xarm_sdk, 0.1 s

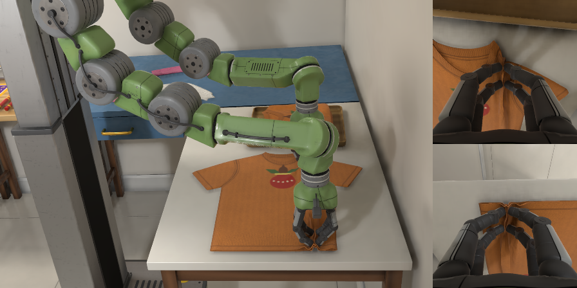R 587 -316 799, 0 0 -100, -100 -1 0, 2, tips 18 -5 146, 18 13 146, -18 8 147, -18 -8 147. L 586 39 799, 0 0 -100, 100 0 0, 0, tips 18 5 147, 18 -12 147, -18 -10 148, -18 7 147. Base. Camera 532 -1261 1562, -14 87 -48, 99 10 -9
right.set_servo_cartesian([586.7, -315.9, 798.8, -179.9, 0.2, -89.5])
right.set_gripper_position(12)
right.move_thumb(18.1, -5.2, 146.4)
right.move_index(18.4, 12.6, 146.2)
right.move_middle(-18.4, 8.5, 146.6)
right.move_ring(-18.4, -8.0, 147.0)
left.set_servo_cartesian([585.9, 38.7, 799.0, 179.9, -0.1, 90.3])
left.set_gripper_position(2)
left.move_thumb(18.2, 4.6, 146.9)
left.move_index(18.4, -11.7, 147.4)
left.move_middle(-18.4, -9.6, 147.8)
left.move_ring(-18.4, 6.6, 147.5)
base.move(0.0, 0.0, 0.0)

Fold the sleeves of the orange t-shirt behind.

right.set_servo_cartesian([586.9, -316.3, 812.1, -180.0, 0.1, -89.5])
right.set_gripper_position(0)
right.move_thumb(18.2, 18.4, 132.5)
right.move_index(18.4, -21.0, 126.8)
right.move_middle(-18.4, -25.0, 125.7)
right.move_ring(-18.4, 25.7, 125.2)
left.set_servo_cartesian([585.6, 38.9, 811.6, 179.9, -0.2, 90.3])
left.set_gripper_position(0)
left.move_thumb(18.3, -19.8, 132.6)
left.move_index(18.4, 24.5, 125.4)
left.move_middle(-18.4, 26.1, 124.1)
left.move_ring(-18.4, -28.1, 123.8)
